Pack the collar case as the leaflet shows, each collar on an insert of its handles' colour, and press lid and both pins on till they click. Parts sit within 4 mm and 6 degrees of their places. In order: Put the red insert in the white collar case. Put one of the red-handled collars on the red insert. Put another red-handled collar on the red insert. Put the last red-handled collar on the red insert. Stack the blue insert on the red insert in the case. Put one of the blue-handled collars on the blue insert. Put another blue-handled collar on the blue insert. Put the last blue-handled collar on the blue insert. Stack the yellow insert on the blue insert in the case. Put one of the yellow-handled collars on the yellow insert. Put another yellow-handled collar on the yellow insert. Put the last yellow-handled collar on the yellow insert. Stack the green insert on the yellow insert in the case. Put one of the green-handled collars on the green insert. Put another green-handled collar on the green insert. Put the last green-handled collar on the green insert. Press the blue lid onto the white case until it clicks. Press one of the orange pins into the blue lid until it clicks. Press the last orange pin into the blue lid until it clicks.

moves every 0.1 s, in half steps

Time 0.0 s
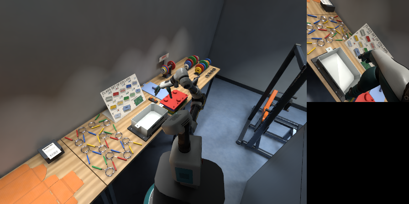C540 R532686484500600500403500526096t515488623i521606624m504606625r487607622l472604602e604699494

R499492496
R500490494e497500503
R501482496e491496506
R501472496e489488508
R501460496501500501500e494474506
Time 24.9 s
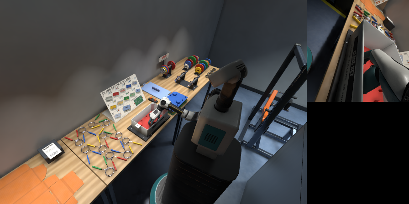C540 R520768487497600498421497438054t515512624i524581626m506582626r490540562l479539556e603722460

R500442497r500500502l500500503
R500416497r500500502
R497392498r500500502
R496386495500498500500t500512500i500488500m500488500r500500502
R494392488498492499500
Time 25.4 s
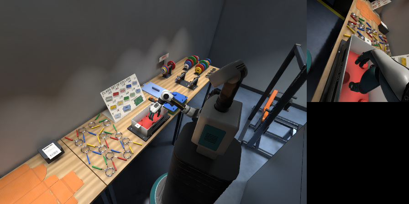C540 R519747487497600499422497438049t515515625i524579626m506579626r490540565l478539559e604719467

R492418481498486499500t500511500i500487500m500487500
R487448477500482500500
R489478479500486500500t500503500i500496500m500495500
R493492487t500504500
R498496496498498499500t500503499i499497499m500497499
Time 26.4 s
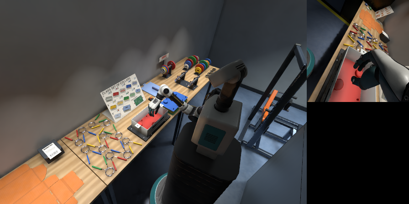C540 R517735483498600497429497430021t515529624i524565626m506565625r490540566l478539559e597718468

R498498496
hold
R500498497
hold
hold
B501502503
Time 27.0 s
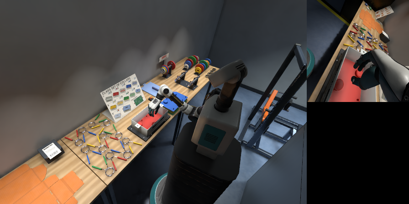C540 R517735483498600497429497430021t515529624i523565625m506565625r490540566l478539559e597718468

B503507513
B506513528
B508520542
B510527553
B512532563
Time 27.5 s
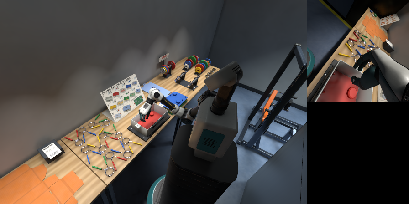C540 R497735464498600497440496420021t515529624i523565625m506565625r490540566l478539559e580718462

B514534569
B514536573
B514537573
B513535569
B512531562
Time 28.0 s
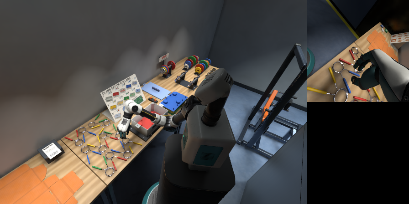C540 R467735427499600497461497408021t515529624i523565625m506565625r490540566l478539559e547718443

B510526553
B508520542
B505513527
B502506512
hold
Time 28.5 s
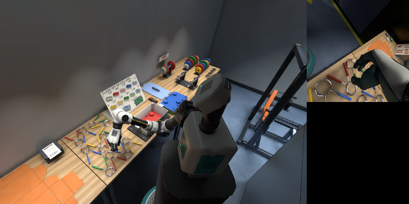C540 R456735403500600497474497404021t515529624i523565625m506565625r490540566l478539559e533718431

hold
hold
hold
hold
hold
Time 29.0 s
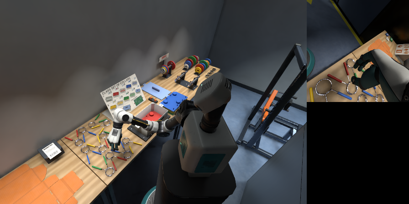C540 R456735403500600497473497404021t515529624i523565625m506565625r490540566l478539559e533718430

hold
hold
R502516499
R502540499
R503570501500502500500
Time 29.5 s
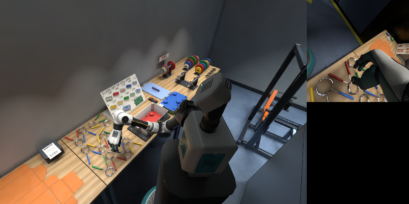C540 R456741404500600497473497404021t515529624i523565625m506565625r490540566l478539559e534719429

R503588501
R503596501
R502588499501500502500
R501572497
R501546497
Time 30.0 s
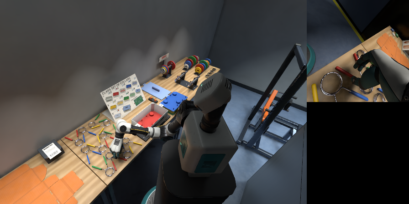C540 R457763404499600496473496404021t515529624i523565625m506565625r490540566l478539559e539722424

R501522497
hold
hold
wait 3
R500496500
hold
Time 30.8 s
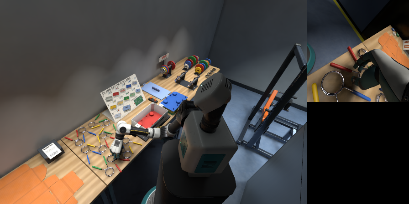C540 R457765404499600497473496404021t515529624i523565625m506565625r490540566l478539559e539722423

hold
hold
R489496511500508500500
R476496525500518500500
R457496542500530500500
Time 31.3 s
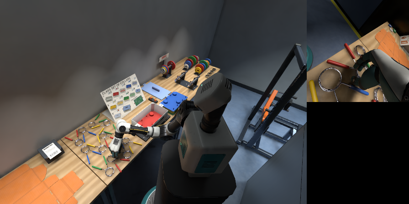C540 R453765408499600497464496407021t515529624i523565625m506565625r490540566l478539559e538722425

R446496553500538500500
R440496559501542502500
R441496561501542502500
R439496562501542502500
R439496562500542500500
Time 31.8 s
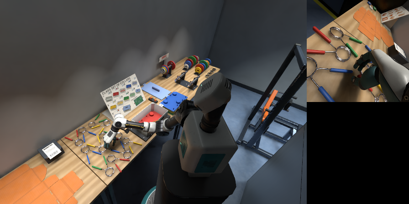C540 R437765424498600497433496426021t515529624i523565625m506565625r490540566l478539559e531717431

R439496562500544500500
R442494559503542501500
R453496548503534501500
R466496533501524502500
R483496516501514502500
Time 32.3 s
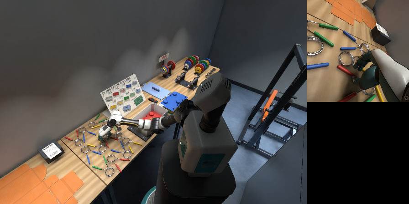C540 R425764437497600497414496448021t515529624i523565625m506565625r490540566l478539559e523713432

hold
hold
hold
hold
R501502497
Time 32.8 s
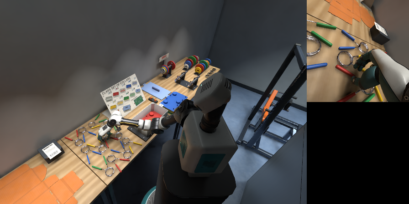C540 R425764437497600498414496449021t515529624i523565625m506565625r490540566l478539559e523713432

R503510497
R505520496
R505526496
R503524497
R501514497
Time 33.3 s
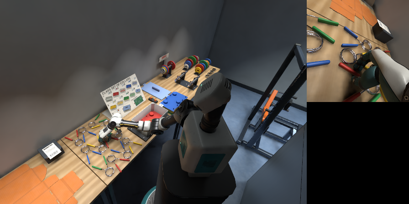C540 R425770436497600498414496449021t515529624i523565625m506565625r490540566l478539559e522713431

hold
hold
R502496499
Rt500505500i500495500m500496500
hold
Rt500505500i500494500m500496500
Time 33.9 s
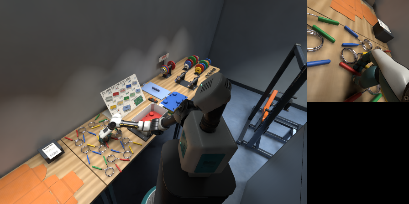C540 R425771436497600498414496449015t515532624i524561626m506562625r490540566l478539559e522713430

Rt500505500i500494500m500496500
Rt500504500i500494500m501496501
Rt500505500i500494500m501496501
Rt500500499i500499499m500495500
Rt500500499m500494499
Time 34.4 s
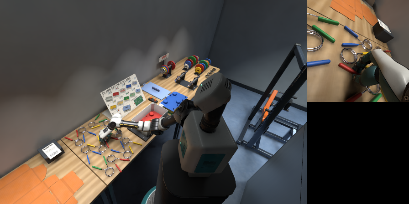C540 R425771436497600498414496449007t515535625i524556626m506556626r490540566l478539559e522713430

Rt500506499i499495499m500497499
Rt501515496i499491498m499496497r500500498l501500499
Rt502523492i498488496m499493495r500500497l501500497
Rt502524491i497488495m499491495
Rr500500497l501500497
Ri496488495r500500497
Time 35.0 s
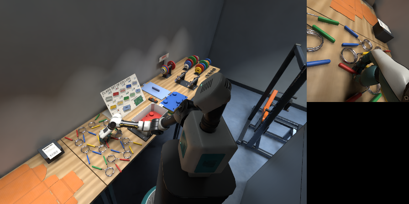C540 R425771436497600498414496449003t515536625i524554626m506555625r490540563l479539557e522713430

Rl501501498
Ri497487495r500500497l500500498
hold
Rr500501497l500500498
R502486499
R502470499
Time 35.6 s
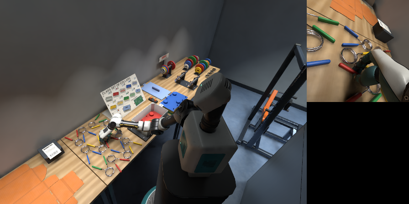C540 R425771436497600498414496449003t515536625i523555626m506556625r490540558l479540553e522713431

R502440499r500501499l500501499
R503410497
R503384497
R505374496502498499500r499501499l500501499
R519380494502494499500
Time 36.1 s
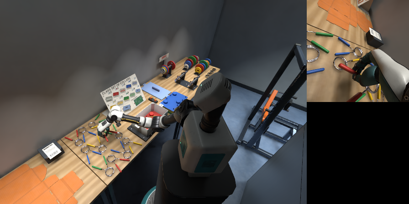C540 R425748436497600498414496449003t514536625i523554626m506556625r490542557l478541552e524712436

R542402491500488500500
R580442489499480498500
R610474485499470498500
R631492481499464498500
R630496479500464500500
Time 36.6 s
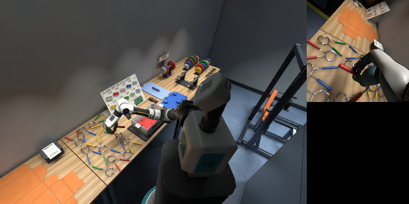C540 R443735434497600499424497436003t514536625i523554626m506556625r490542556l478542551e541707454

R606498480499472498500
R576498484499478498500
R539498490
R513498495
hold
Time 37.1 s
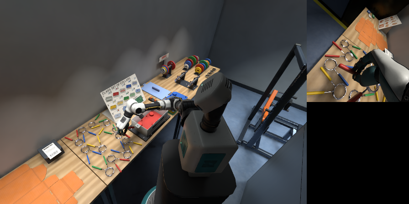C540 R463735431498600498437497422003t514536625i523554626m506556625r490542556l478542551e555693470

R499498498t504522491i497487494m499491496r500501500
hold
hold
hold
B498497496
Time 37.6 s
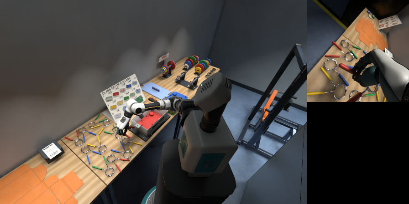C540 R463735431498600498437497422003t514536625i523554626m506556625r490543556l478542551e555693470

B495492490
B492486484
B489480477
B487475471
B484471467
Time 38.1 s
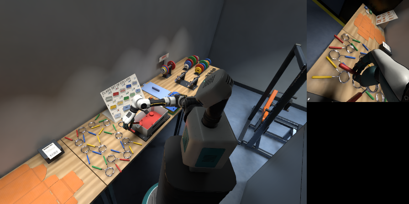C540 R471735444498600498433497426003t514536625i523554626m506556626r490543556l478542551e567693479

R501496497 B482468463
B480466460
B480466458
B480466459
B481468461
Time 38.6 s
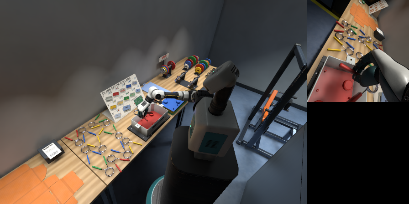C540 R495735475497600498423497437003t514536625i523554626m506556625r490543556l478542551e596693495

B482469464
B484472467
B487477472
B490481477
B493486484
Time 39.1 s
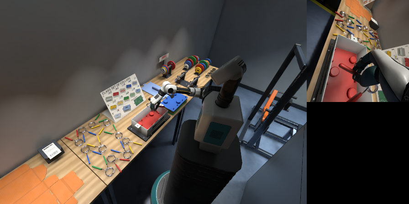C540 R520735499497600499415497448003t514536625i523554626m506556625r490543556l478542551e619693505

B496493492
Ri498486494m500492496
hold
hold
hold
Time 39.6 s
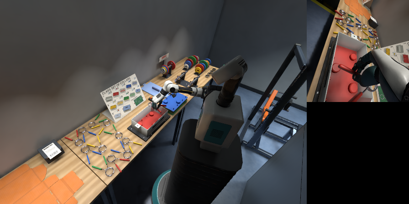C540 R523735501497600499414497449003t514536625i525553625m506556626r490543556l478542551e622694506

hold
hold
hold
hold
Rt505522491
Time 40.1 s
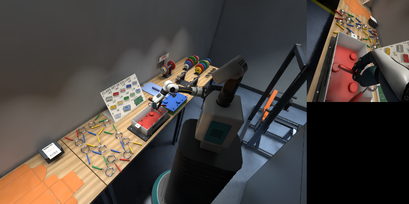C540 R523735501497600499414497449003t514536625i525553625m506556626r490543556l478542551e622693506

hold
R499498499
R499504499500508500500
R497516500500516500500
R497538500500518500500
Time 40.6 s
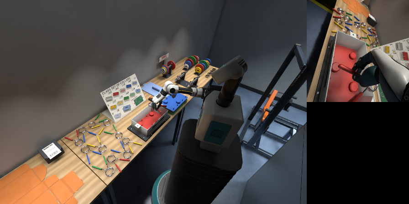C540 R523737501497600499412497453003t515536625i525553625m506556626r490543556l478542551e623695505

R497558500500516500500
R499574499500510500500
R499582499
R500578497
R499568499
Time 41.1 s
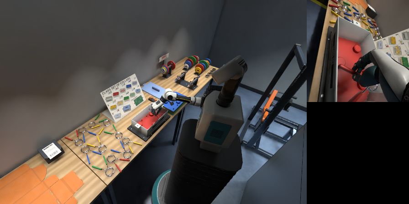C540 R522756502497600498408497460003t515536625i525553625m506556626r490543556l478542551e621709491

R499550499
R500536497
R500530497t506522492i496486494
R500528497
R499520499
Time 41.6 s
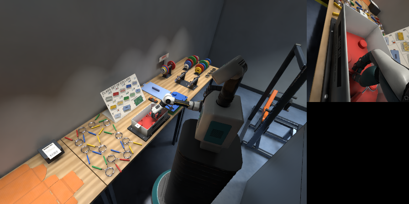C540 R522766501497600498408497460003t515536625i525553625m506556626r490543556l478542551e619714485

R499512499
R499504499
Ri494486493m499493497
hold
hold
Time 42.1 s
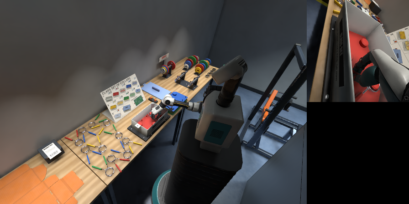C540 R522769502497600499408497460004t515536625i521553625m506555625r490543556l478542551e618715484

R500498497t503513496i500491497m500496499
Rt501501500i502498500m501500500
Rt501498500i503502500m500502500
Rt500497500i501504500m500504500
R501498499t500494499i501513500m500508499r500499502l500499501
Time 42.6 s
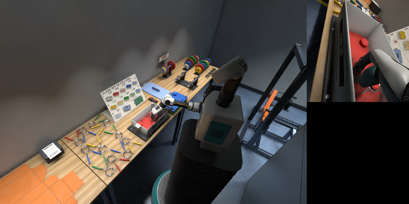C540 R522769501497600499408497460009t515533625i523555625m506557625r490543556l478542551e618715484

R501496499499500501500t500494499i500510500m500507500l500499504
R500488500t500497500i500506500m500504500r500498506l500499503
R499476499t500501500r500499504l501499505
R500452497t500502500i500499500
R500428497r500500502l500500503
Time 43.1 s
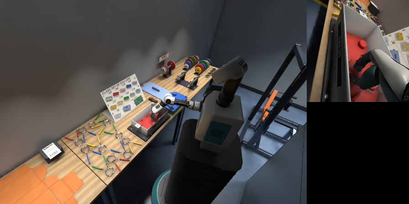C540 R523764501496600498408496460020t515529625i524564626m506564625r490541562l478540556e620713486

R500404500r500500502l500500502
R499390499t500494500i500506500m500506500r500500502
R500392494501494499500t500482500i500518500m500518500r500500502
R502408490503486500500t500477500i500523500m500523500r500500502l501500501
R502438485503470503500
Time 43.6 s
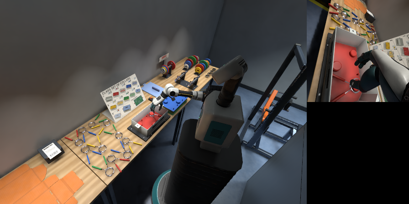C540 R523739501496600499410496456050t515515625i524580626m506580625r490541565l478540559e624697503

R501468477503454503500r500499501
R503488473506444503500l500499501
R503496470506440503500
R504496472507436505500
R504498472505438506500
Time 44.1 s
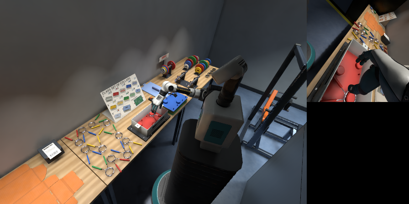C540 R524735495493600502441497419067t515506624i524588626m506588625r490540566l479539560e617698503

R504498472503438506500
R505498473503442506500
R504496478503454506500
R502498485503468503500
R500498492500482500500
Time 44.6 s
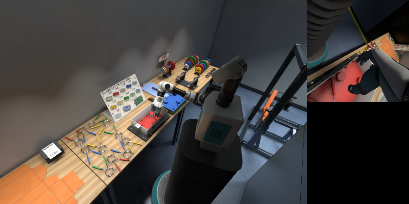C540 R525735490487599500480497402067t515506624i524588626m506588625r490540566l479539560e607705498

hold
hold
hold
B503505504
B509513510
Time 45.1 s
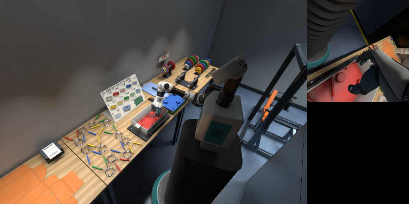C540 R525735489487599499485497401067t515506624i524588626m506588625r490540566l479539560e605706497

B516523517
R491498492 B522532524
R488498492502500499500 B526539530
B531546536
B534551539
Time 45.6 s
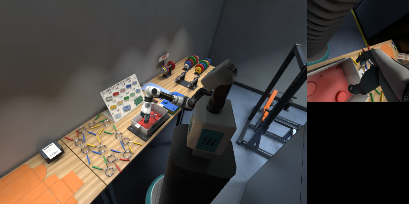C540 R502735470487599498493497400067t515506624i524588626m506588625r490540566l479539560e578707483

B535554541
B535555542
B535555542
B534552540
B531547536
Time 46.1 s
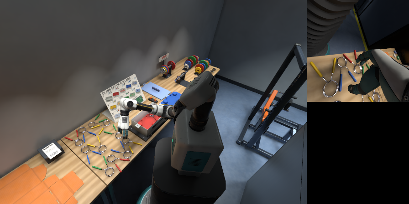C540 R462735428488599496511497401067t515506624i524588626m506588625r490540566l479539560e539706457

R505498502 B528542532
B524536527
B518527521
B512517514
B505508506
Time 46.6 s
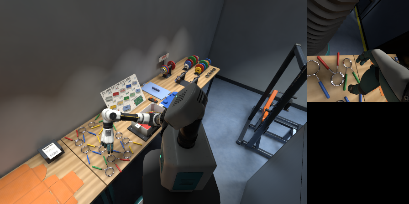C540 R444735402489599495520498402067t515506624i524588626m506588625r490540566l479539560e518705439

hold
hold
hold
hold
hold
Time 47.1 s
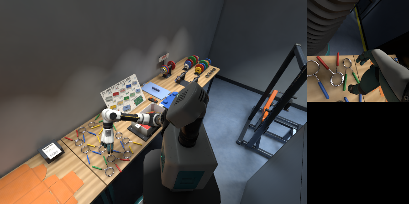C540 R444735403488599495520497402067t515506624i524588626m506588625r490540566l479539560e517706438

hold
hold
hold
R498516501
R496540500
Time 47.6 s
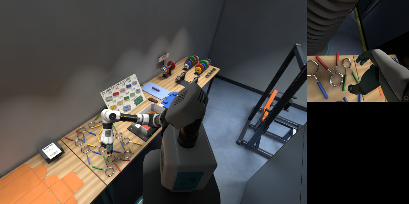C540 R444736402488599495520497402067t515506624i524588626m506588625r490540566l479539560e517706437

R492568501
R492588501502502499500
R494594500
R497588499
R499568498
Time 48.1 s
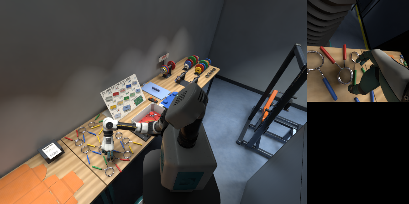C540 R442758403489599495519497402067t515506624i524588626m506588625r490540566l479539560e518715425

R501548497
R502522499
hold
hold
hold
hold
